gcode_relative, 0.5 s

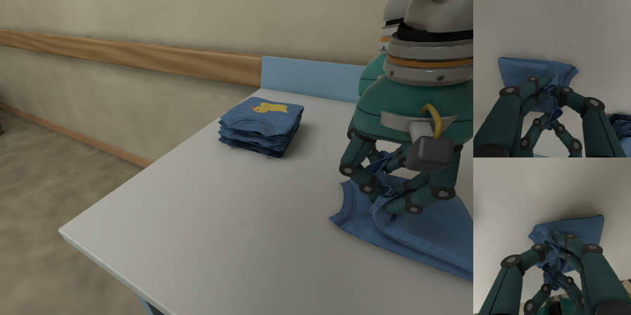R 503 -125 865, -14 -13 -98, -25 -96 16, 0, tips 0 -6 143, 12 8 146, -12 9 146. L 418 -105 866, 8 -16 -98, 25 96 -14, 0, tips 0 6 142, 12 -9 144, -12 -8 145. Base. Head 14 35. Camera 193 22 1054, 79 20 -58, 25 -97 0

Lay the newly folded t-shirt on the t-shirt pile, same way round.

T1 G91 G1 X-2.7 Y-2.9 Z-27.0 A1.1 B-0.3 C0.0 S0.0
T1 M100 (middle) 0.0 -1.5 -0.5
T2 G91 G1 X-2.0 Y-2.0 Z-25.9 A0.6 B-0.3 C0.0 S0.0
